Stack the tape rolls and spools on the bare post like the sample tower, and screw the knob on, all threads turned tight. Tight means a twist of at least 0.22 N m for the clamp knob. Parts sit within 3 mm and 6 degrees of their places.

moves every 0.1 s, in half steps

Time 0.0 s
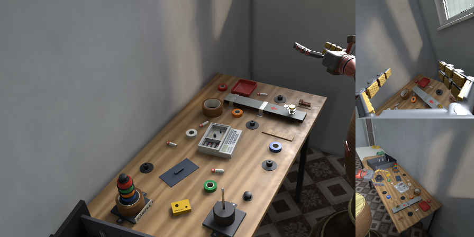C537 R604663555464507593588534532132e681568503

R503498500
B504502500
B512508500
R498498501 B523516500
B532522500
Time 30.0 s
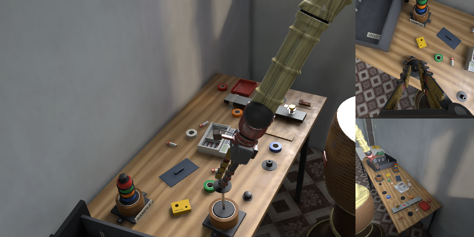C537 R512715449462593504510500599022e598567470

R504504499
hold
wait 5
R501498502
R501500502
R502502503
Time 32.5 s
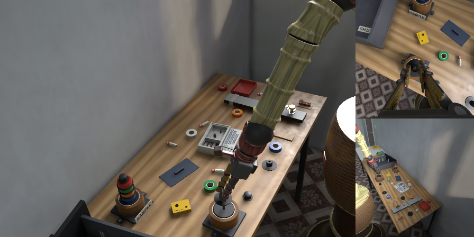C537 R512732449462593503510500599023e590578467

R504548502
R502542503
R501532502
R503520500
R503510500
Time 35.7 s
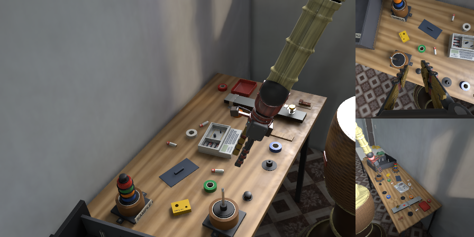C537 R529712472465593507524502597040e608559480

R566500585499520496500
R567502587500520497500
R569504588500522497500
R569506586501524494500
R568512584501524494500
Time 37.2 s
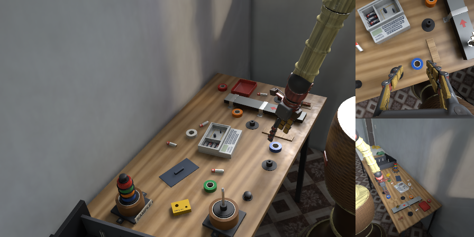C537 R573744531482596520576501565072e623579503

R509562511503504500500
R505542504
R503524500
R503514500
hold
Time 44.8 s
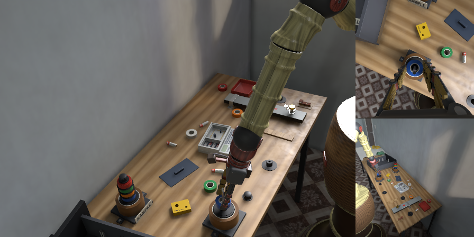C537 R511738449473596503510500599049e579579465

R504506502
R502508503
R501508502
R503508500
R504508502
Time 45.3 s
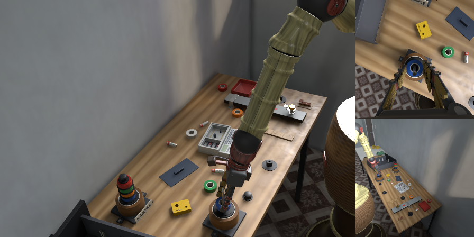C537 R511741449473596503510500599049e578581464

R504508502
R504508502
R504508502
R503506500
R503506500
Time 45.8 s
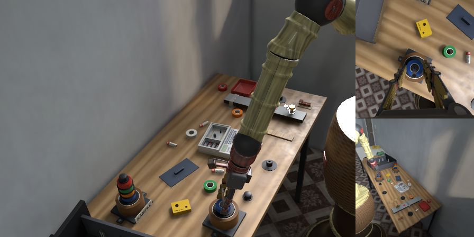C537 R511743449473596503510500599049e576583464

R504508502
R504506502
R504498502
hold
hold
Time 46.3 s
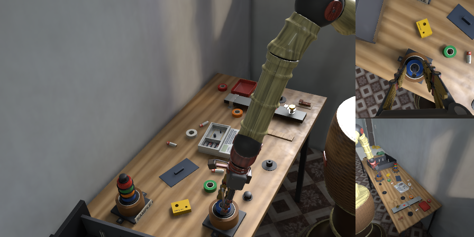C537 R511744449473596503510500599049e576584464

hold
hold
hold
R504498502500500500517
hold
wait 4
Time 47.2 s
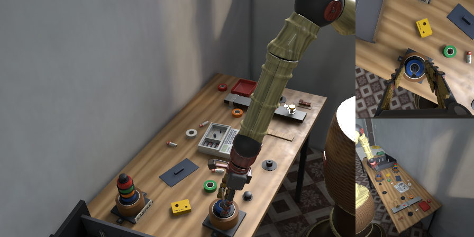C537 R511744449473596503510500599065e576584464

hold
hold
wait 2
R501486502
R501472502
R504450502
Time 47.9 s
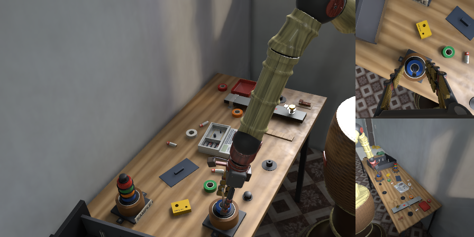C537 R511740449473596503510500599066e577582464

R504430502
R504412502
R505404504
R516412518500502500500
R530428535500506500500
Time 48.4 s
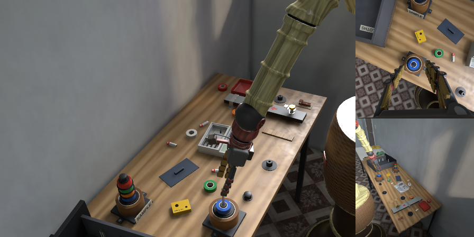C537 R513718451472596503511500599066e590568469

R549452556500508500500
R564470572500512500478
R573486580500514500500
R574496582502516499500
R573504580502516499500
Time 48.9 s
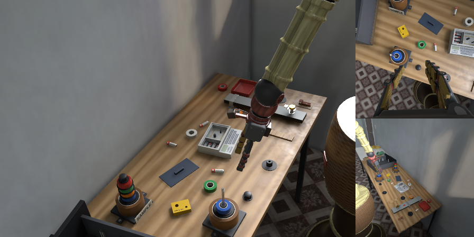C537 R531713471472596506523501597066e604558479

R570508580502516499500
R573514580502518499500
R571520579503520500500
R572528576503522500500
R568536574500522500500
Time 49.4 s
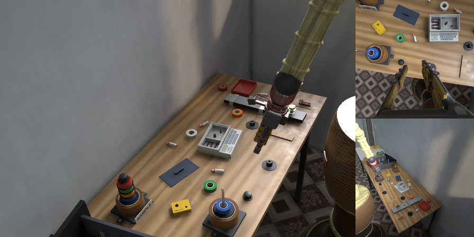C537 R549719492474596511540501592044e612558487

R562548571500522500500
R557560564502520499500
R550574555502518499500
R540584542503514500500
R528584529503510500500
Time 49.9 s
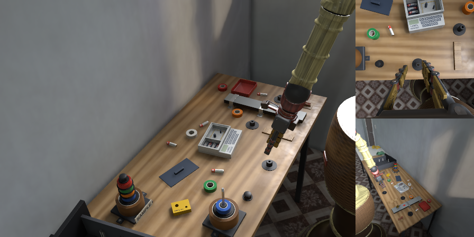C537 R562739507476596515554500584044e619574494

R519576518501508502500
R509560511
R504542505
R501524502
R503512500
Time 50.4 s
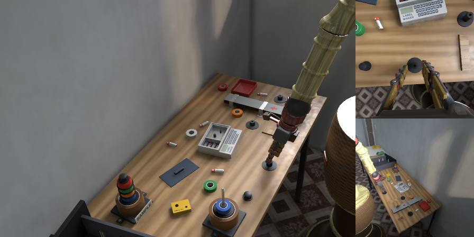C537 R564753509476596516557500582044e620589494

R501502502500500500500
hold
R500498500
hold
hold
hold
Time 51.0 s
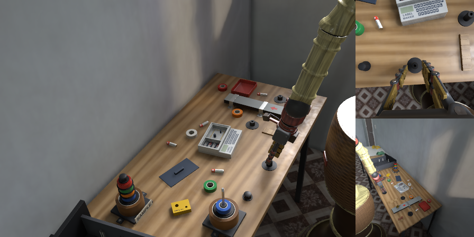C537 R564753509477596516557500582044e620590494

hold
hold
R501506502
R501516504
R499522506
R498524504
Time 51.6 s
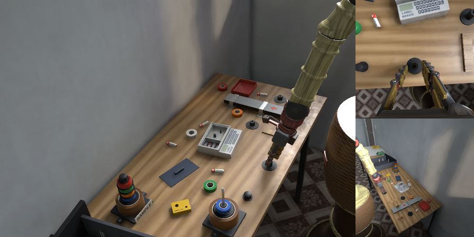C537 R563756510477596516557500582044e619593495

R500520503
R501510504
R500502503
hold
R503498500
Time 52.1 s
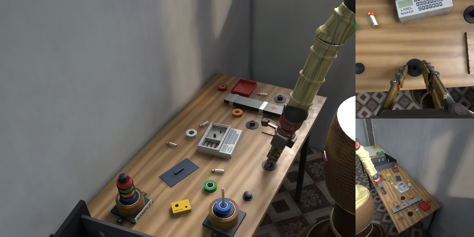C537 R563760510477596516557500582044e618597495

R503498500500500500470
hold
R501496502
hold
hold
hold
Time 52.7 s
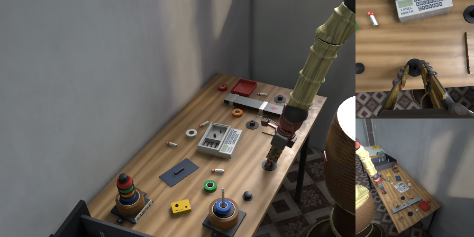C537 R563760510477596516557500582032e618596495

hold
hold
hold
hold
hold
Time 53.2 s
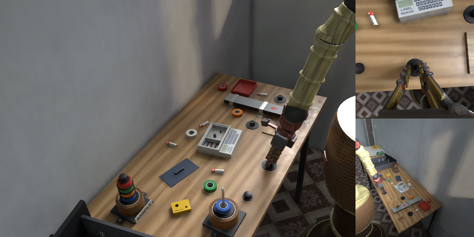C537 R563760510477596516557500582022e618597495

hold
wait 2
R503486500
R503472500
R500450500500498500500
R496430495500496500500
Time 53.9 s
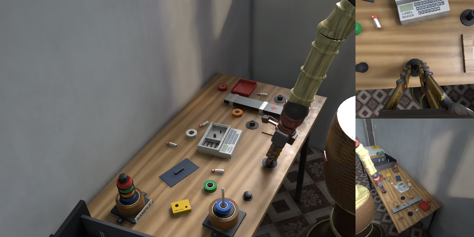C537 R563754510476596516556500583022e619591495

R489410489500496500500
R484400479500494500500
R474400470499488498500
R467406460499486498500
R455418449499484498500
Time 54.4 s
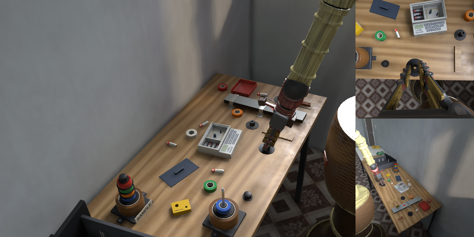C537 R557729503475596514549500587022e617567492

R448428439500480500500
R443440433500478500500
R438452427500478500500e474474472
R434464422499480498500
R433470420497480500500
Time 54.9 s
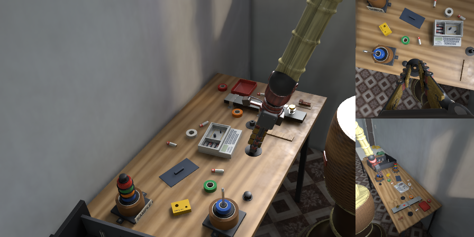C537 R541714484473596510532499595022e610556485

R430482420498480501500
R430488420498482501500
R431494417498484501500
R432498419498484501500
R438504427498486501500
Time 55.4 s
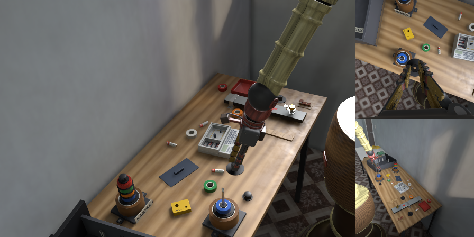C537 R522711461473596506517499599022e600560475

R444508435497490502500
R460512452497492502500
R477514470498494501500
R489512486
R498508497
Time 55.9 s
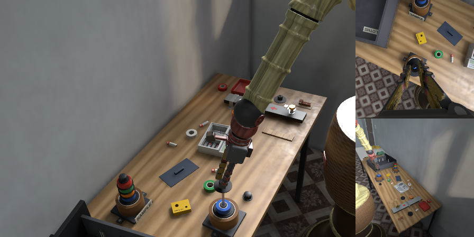C537 R511716449472596503510500599022e592566469

R501502502
hold
R503498500
hold
hold
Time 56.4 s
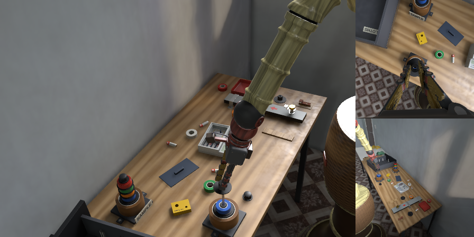C537 R511716449472596503510500599022e591567469

hold
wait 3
R504498502
R504502502
R504506502
R501506502
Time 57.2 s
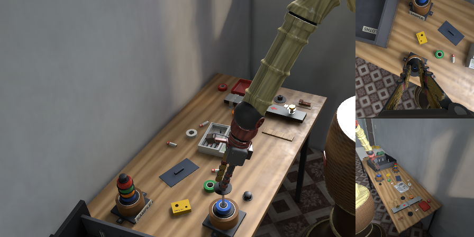C537 R512717449472596503510500599022e591567469

R501506502
R504504502
R504500502
hold
hold
hold
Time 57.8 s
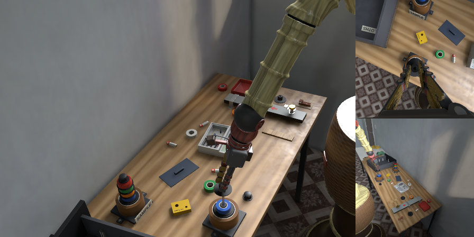C537 R511719449472596503510500599022e590568468

R501508502
R501518502
R504534502
R503542500
R503550500
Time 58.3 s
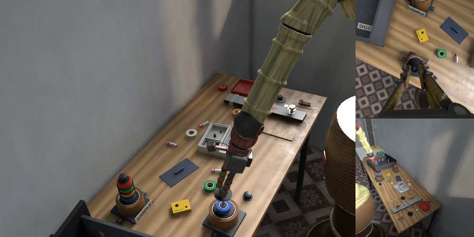C537 R511726449472596503510500599022e585572467

R502548503
R502542503
R504532502
R503520500
R504512502
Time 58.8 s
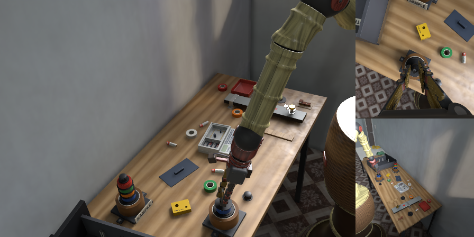C537 R511737449472596503510500599022e579579465

hold
hold
hold
hold
R503498500500500500516
hold
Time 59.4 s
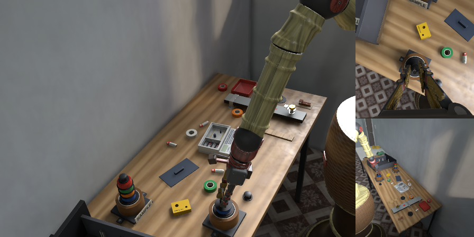C537 R511738449472596503510500599022e579580465

hold
hold
hold
hold
hold
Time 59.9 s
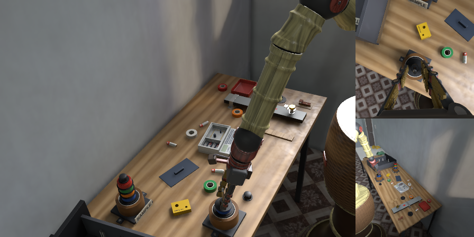C537 R511738449472596503510500599039e579580464

hold
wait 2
R502486503
R502470503
R501446502
R504426502
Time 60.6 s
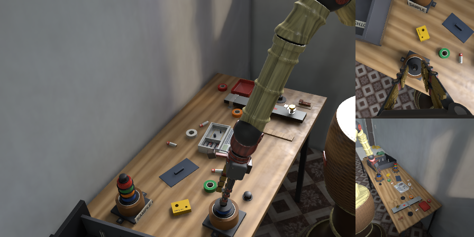C537 R511730449472596503510500599039e582576466

R505416506500502500500
R508416519500504500500
R512432549500512500500
R517452578500520500533
R520472598500528500500
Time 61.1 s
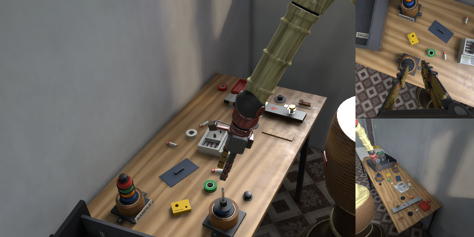C537 R514713461472596506521501598039e594564474

R521484605503534500500
R525492610503536500500
R525496610503536500500
R526498612503536500500
R526498612503536500500
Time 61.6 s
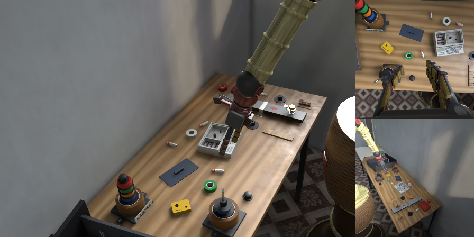C537 R520712491475596515552500586072e598561485

R526498612503536500500
R526498612503536500500
R524496613503536500500
R524496613503536500500
R526498612503538500500
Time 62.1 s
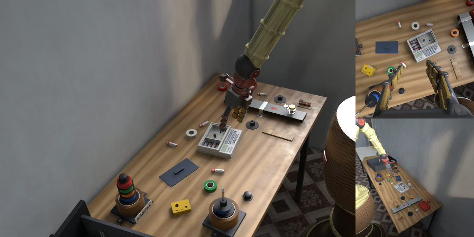C537 R526712521481596523577500564072e599560497

R526498612503538500500
R523500611504538502500
R523502611504538502500
R525508610503538500500
R525512607503538500500
